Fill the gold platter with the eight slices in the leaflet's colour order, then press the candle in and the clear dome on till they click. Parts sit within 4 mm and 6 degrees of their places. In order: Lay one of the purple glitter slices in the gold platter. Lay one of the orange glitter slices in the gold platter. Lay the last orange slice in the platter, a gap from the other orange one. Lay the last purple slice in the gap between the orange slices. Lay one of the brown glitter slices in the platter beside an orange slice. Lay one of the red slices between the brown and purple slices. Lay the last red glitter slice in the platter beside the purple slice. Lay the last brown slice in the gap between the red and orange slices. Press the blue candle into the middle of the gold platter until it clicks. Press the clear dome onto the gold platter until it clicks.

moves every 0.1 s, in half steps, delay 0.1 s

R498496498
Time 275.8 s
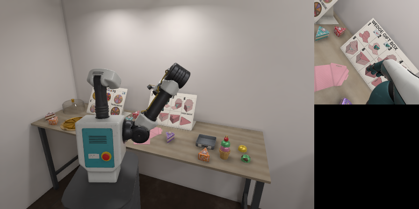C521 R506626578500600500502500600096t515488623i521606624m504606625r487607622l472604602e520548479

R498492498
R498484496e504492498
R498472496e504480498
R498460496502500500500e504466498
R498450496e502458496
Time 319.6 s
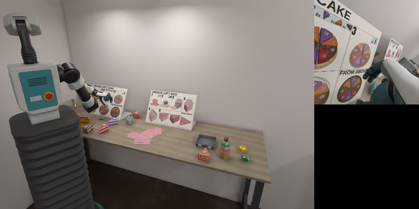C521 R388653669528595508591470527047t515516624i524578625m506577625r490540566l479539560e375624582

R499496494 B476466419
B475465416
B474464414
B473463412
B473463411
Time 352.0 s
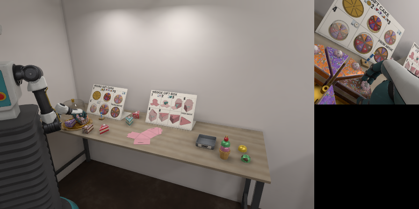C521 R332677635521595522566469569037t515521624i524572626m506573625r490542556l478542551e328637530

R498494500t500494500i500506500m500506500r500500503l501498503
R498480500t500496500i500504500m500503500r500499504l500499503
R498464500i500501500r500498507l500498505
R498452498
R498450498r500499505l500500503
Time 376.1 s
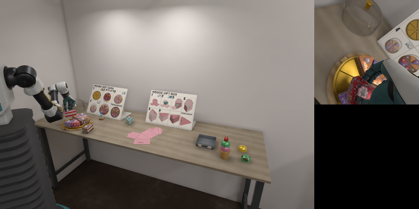C521 R301657638497595470506530595036t515521624i524573626m506572625r490543556l478542551e315628555

hold
R500498498502498500500
hold
hold
hold
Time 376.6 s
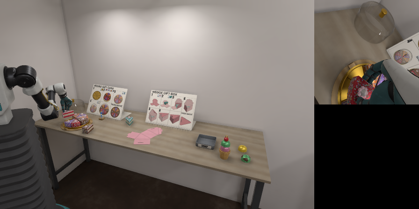C521 R298659640500595470500530595036t515521624i524573626m506572625r490543556l478542551e313627556

R493528493502498502500
R493558489504494502500
R494574487504496502500
R497560494
R502546498
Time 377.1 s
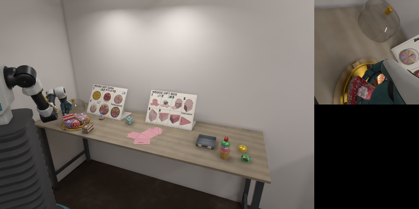C521 R296670639500596472497528596036t515521624i524573626m506572625r490543556l478542551e313630551

R504534500
R504524500
R500518500
hold
R498502498
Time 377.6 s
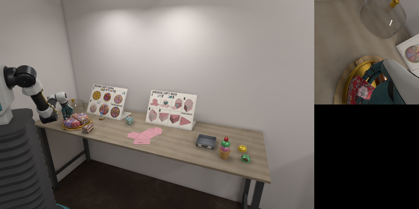C521 R297678639500596472497528596036t515521624i524573626m506572625r490543556l478542551e313630551

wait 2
Rt500510498i500494499m500495499
R498496498t500499500i500499500m500499500
Rt500498500i500502500m500502500
Rt500497500i500505500m500504500
Rt500498500m500504500
R500492496t500498500
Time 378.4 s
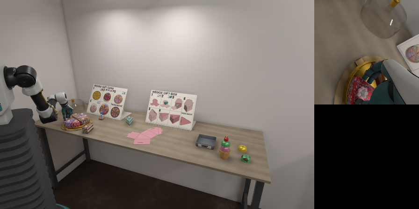C521 R297678639500596472497528596043t515518624i524576626m506575625r490543556l478542551e313630551

R500470498500498500500r500500503l501498503
R504444498500494500500m500501500r500499504l501497504
R515426492502476500500r500498507l500499504
R530430482502454500500r500499504l500499502
R541448473500436498500r500501503l500500502
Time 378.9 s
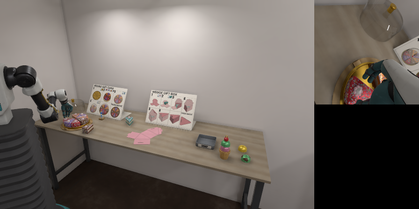C521 R298669639502596473492527596046t515516624i524577626m506577625r490541560l478540555e315630551

R545470468496430498500r500500502
R546488464496428497500r500500502l500500502
R546494462496428498500
R543496458496428498500r500500502l501500502
R545494458498428496500
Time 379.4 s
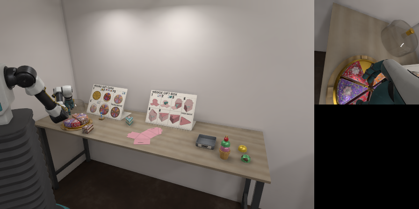C521 R309663632518596477442529576046t515516624i524578626m506577625r490541564l478540557e333628551

R547496458498430496500r500499501
R549496458498430496500l500499501
R549496456496430498500
R551496456496430498500
R553498453496430498500
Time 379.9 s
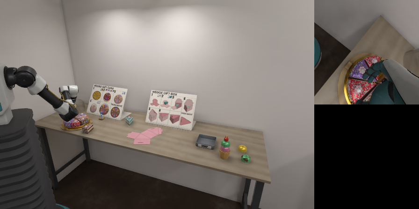C521 R323662621532595492409533524046t515516624i524578626m506577625r490540566l478539559e355621547

R553500453496430498500
R553502455498428498500
R553502457498430500500
R552502461498430502500
R550500464498430504500
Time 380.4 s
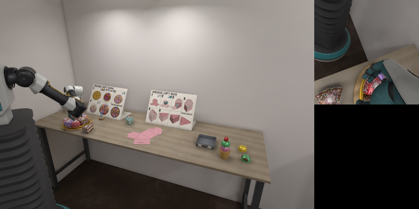C521 R336663612532594510411534468046t515516624i524578626m506577625r490540566l478539559e370611544

R548502466498428504500
R548504468498432504500
R543508473498440502500
R536508478498452502500
R519506488498472502500
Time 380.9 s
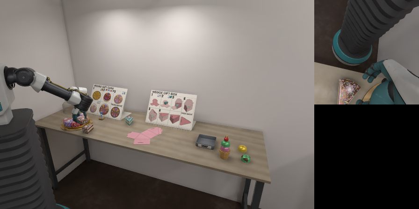C521 R348665605519595524441531426046t515516624i524578626m506577625r490540566l478539559e380601541

hold
hold
hold
hold
hold
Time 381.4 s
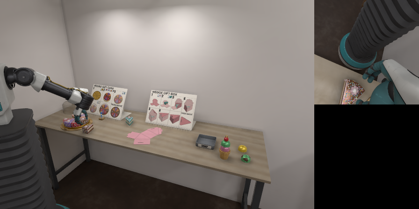C521 R349666604516595525447530421046t515516624i524578626m506577625r490540566l478539559e380601541

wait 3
R502528502500500498500
R507556505
R502566502
R500552500
R498536498
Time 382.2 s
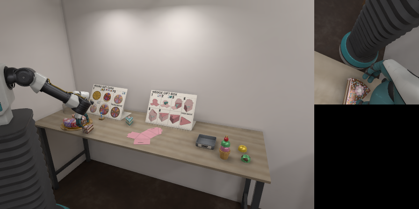C521 R350674604517595525447530421046t515516624i524578626m506577625r490540566l478539559e374609539

R498526498
R498514500
hold
hold
R498496498
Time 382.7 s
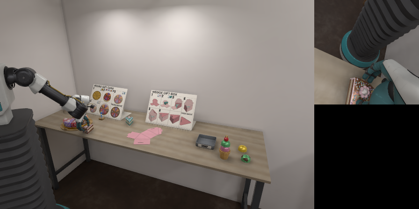C521 R350680604517595525447530421046t515516624i524578626m506577625r490540566l478539559e369614539

hold
R498498498t500512500i500487500m500488500
R500500500
R500502500t500511500i499491500m500489500
Rt501504499i499497499m500499499
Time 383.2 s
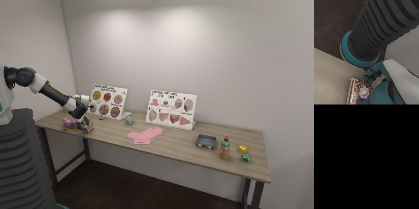C521 R350680604517595525447530421035t515520625i525570626m507570626r490540566l478539559e370614538

R500502500498500500500t502513497i499494498m499496497r500500498l501501498
Rt502521495i499491497m499493496r500500497
Rt502522495i499490497m500492497r500500497l501501497
Rt502522495i498488497m500490497r500500497
R498500500r500500497l500500498
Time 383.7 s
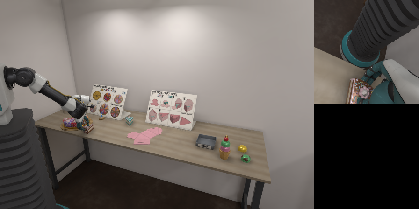C521 R351680604517595525447530421034t515521624i524569626m506570625r490540563l479540557e369614538

Rr500500497l500500498
R498490500r500500497l500500498
R498476500
R497452508500504498500r500501497l500501498
R495428523502512496500
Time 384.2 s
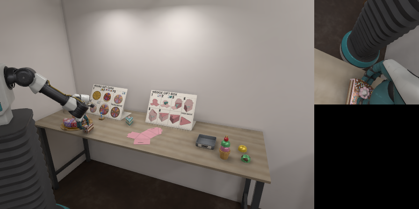C521 R351677605518595525447530421033t514521625i524569626m506569625r490540559l479540553e372612539

R491416545503528492500
R488418570503550490500r500501499l500501498
R489434578501566488500
R493450575501574488500
R481460573501574490500t502522494r499501499
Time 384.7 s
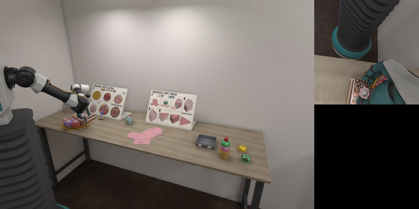C521 R350661618532593517425536444033t514521625i524569626m506569625r490542557l478542551e369609549

R455460576503572496500
R419466578506566503500
R395480577509560509500
R376494575509554511500
R371498570509550511500
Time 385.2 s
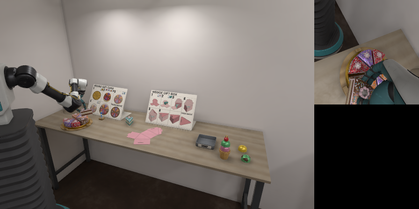C521 R331654638535594498406535499033t515521624i524569626m506569625r490542556l478542551e345615565

R365502565507546509500
R364506559505546505500
R373516550502540502500
R394524537502532500500
R426524523502520500500
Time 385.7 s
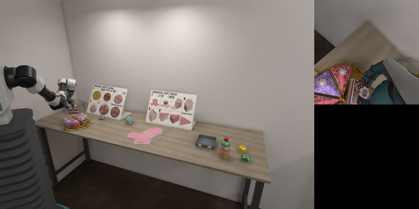C521 R303657651528595489410530531033t515521624i524569626m506569625r490542556l478542551e321614573

R463514511502510500500
hold
Rt501516497i500492498m500494498r500501499
hold
Rr500501500
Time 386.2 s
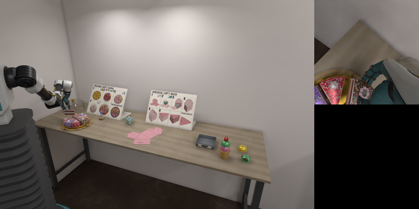C521 R296659653528595488412530537033t514521624i524569626m507570625r490543556l478542551e313613575

hold
R496514497
R493542495500504500500
R491564493
R493566495
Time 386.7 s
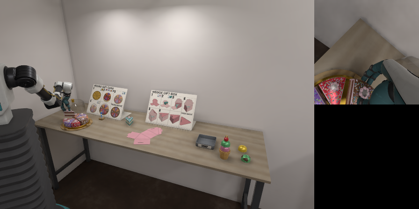C521 R295665653527595487413530538033t514521625i525569626m507570625r490543556l478542551e312613574

R498552496t502518496i498491498m499492498
R502538496t503520495i498490498
R503528496t502518496i499491498
R502522496t502516496i499492498m500493498
R500514496
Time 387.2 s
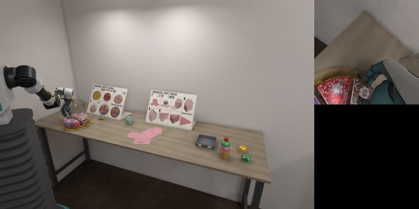C521 R295677652527595487413530538033t515521624i524569626m506570626r490543556l478542551e310614574

hold
Rt502517496i499491498
Rt502519496i499490498m499492498
Rt502521495i499489497m499491497
Rt501517497i499492498m500493498
Rt500506499i499497499m500498499
R500496498t500499500i500501500m500501500
Rt500497500i500504500m500504500
Rt500495500i500505500m500505500
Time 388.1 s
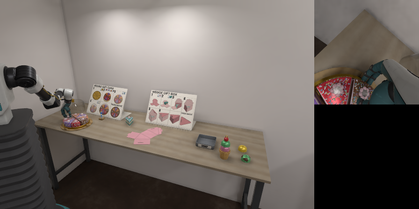C521 R295678652527595487413530538037t515519624i524571626m506571625r490543556l478542551e310613574

Rt500494500i500508500m500507500r500498503l500499504
R498492496t500497500i500505500r500499503l500499503
R498472496t501501500r500498506l501498505
R498450496i499500500l500499502
R500434498l500500502
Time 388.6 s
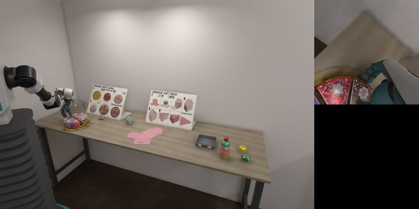C521 R295674652527595488413530538047t515516624i524577626m506578625r490541562l478540555e311614573

R500436496m500499500r500500502l500500502
R500456496r500500502
Rr500500502
Rr500500502l501500502
hold
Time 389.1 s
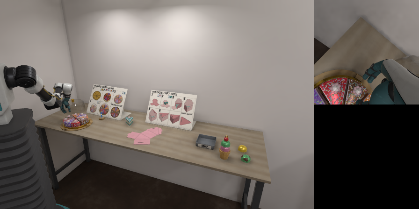C521 R295666652527595487413530538046t515516624i523577626m506577625r490541565l478540558e312614573

hold
hold
Rl500499501
R500496496
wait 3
Rt500499500i500501500
Rt500493501i499509501m499490495
Rt500483501i496519501m499477480
Rt500476499i493522499m499471462
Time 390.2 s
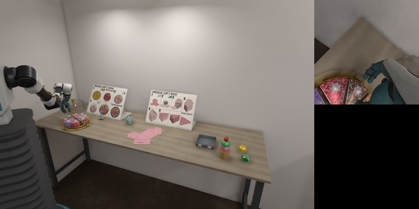C521 R295666652527595487413530538050t515512625i523583627m506570622r490541566l478539560e312614573

Rt500479498i494518497m501478461
Ri497509497m501491473
Ri498504499m501498487
Rm500499494
Rm500500497
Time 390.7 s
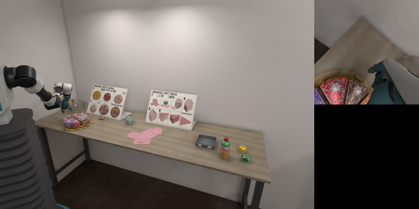C521 R295666652527595487413530538071t515488623i516604624m506544576r490541566l478539560e312614573

hold
hold
R534484512504522503500t500512502i500488502
R572474526507544507500t500517502i500482502
R609478535509562509500t500515501
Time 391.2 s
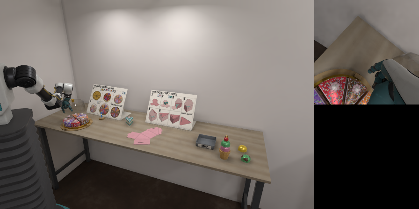C521 R301664655524596486418528550056t515498625i515594626m506544574r490541566l478539560e317615573

R623490531511568511500t500510500i500489500
R634498528514572512500t500510500i500490500
R638496526516574512500t500513500i500489500
R640490523518574514500t500503500i500499500
R640486523520572514500t500509499i500492499m500500498r500500499l501501498
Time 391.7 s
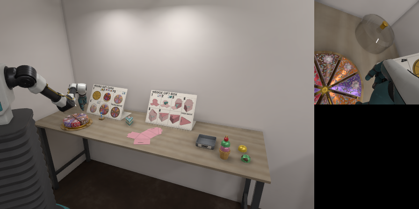C521 R332663662505599488459513590031t515515625i515578626m506544574r490541566l478539560e341615567

R640486521519566510500t500502500i500497500m500499500r500500501l501500500
R635488518519558504500t500503500m500500501
R620494510512546499500t500504499i500495499m500500501r500499500
R597498502507532495500t500501500i499500500r500499500
R556500497503516494500
